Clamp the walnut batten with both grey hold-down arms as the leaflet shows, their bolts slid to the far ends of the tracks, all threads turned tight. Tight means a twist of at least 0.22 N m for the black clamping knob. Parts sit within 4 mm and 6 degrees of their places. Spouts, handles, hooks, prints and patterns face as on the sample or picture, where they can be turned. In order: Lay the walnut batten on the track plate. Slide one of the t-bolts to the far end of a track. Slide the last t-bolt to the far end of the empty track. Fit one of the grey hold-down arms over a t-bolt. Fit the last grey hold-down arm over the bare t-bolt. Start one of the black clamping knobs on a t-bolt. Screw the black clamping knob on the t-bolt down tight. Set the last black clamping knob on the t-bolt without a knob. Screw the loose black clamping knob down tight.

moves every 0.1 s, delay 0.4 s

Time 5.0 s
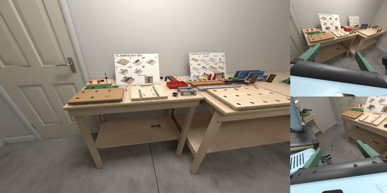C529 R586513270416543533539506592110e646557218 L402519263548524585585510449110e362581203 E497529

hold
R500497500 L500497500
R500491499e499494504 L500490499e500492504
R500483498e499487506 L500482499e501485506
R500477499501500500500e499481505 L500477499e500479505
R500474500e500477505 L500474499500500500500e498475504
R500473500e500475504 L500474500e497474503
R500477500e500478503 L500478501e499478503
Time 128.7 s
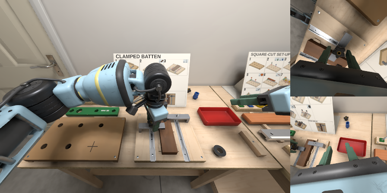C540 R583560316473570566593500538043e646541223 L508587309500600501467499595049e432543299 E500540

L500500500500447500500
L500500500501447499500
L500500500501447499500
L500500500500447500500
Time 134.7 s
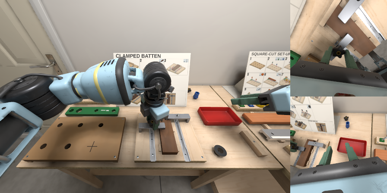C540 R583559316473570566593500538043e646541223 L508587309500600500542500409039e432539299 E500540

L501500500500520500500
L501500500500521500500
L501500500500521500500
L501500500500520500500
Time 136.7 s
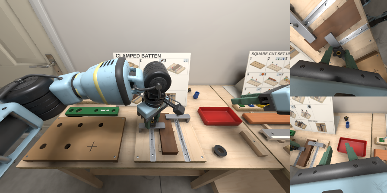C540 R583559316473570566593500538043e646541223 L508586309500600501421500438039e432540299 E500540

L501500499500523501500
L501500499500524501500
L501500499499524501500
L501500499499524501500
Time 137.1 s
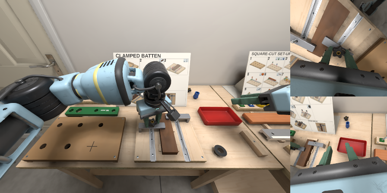C540 R583559316473570566593500538043e646541223 L508586309500600500405500469039e431540299 E500540

L501500499500522501500
L501500499500514501500
hold
hold
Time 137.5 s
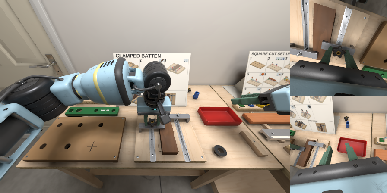C540 R583559316473570566593500538043e646541223 L508586309500600500400500503039e432541299 E500540

L501500499500510501500
L501500499500519501500
L501500499500523501500
L501500499500523501500
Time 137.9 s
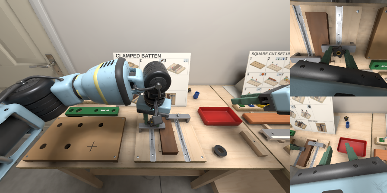C540 R583559316473570566593500538043e646541222 L508586309500600500403500523039e432541299 E500540

L501500499500523501500
L500500499500523501500
L500500499500523501500
L500500499500523500500
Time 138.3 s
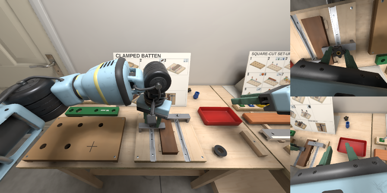C540 R583559316473570566593500538043e646541222 L508586309500600500410500544039e432541299 E500540

L500500500500491500500
L500500501500482500500
hold
hold
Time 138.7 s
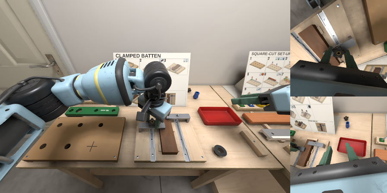C540 R583559316473570566593500538043e646541223 L508586309500600500429499570040e432541299 E500540

hold
L500500501500499500510
hold
L500500500
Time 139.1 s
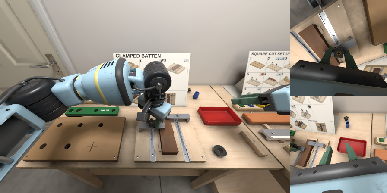C540 R583559316473570566593500538043e646541223 L508586309500600500424500566039e432541299 E500540

hold
L500500500500490500500
L500500500500474500500
L500500500500472500500
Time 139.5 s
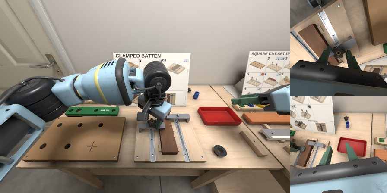C540 R583559316473570566593500538043e646541222 L508586309500600500424500565049e432541299 E500540

L500500500500485500500
hold
hold
L500500500500501500460
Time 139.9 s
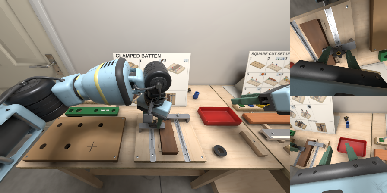C540 R583559316473570566593500538043e646541223 L508586309500600500411500545049e432541299 E500540

L500500500500501500460
L500500500500500500460
L500500500500500500490
L500500500500501500490
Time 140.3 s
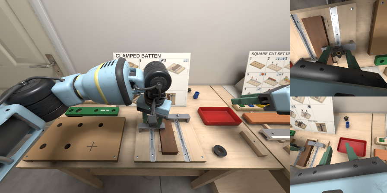C540 R583559316473570566593500538043e646541223 L508586309500600500407500538049e432541299 E500540

L500500500500506500490
L500500500500512500500
L500500500500515500500
L500500500500515500500
L500500500500515500500
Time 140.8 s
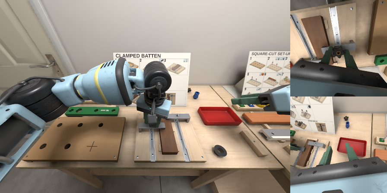C540 R583559316473570566593500538043e646541223 L508586309499600500408499538038e432541299 E500540

L500500499500515500500
L500500499500511500500
L500500500
hold
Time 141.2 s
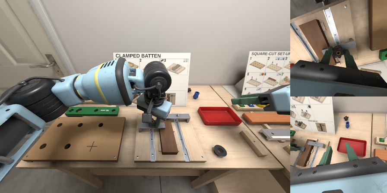C540 R583559316473570566593500538043e646541223 L508586309500600500416500554039e432542299 E500540

hold
L500500500500502500513
hold
hold
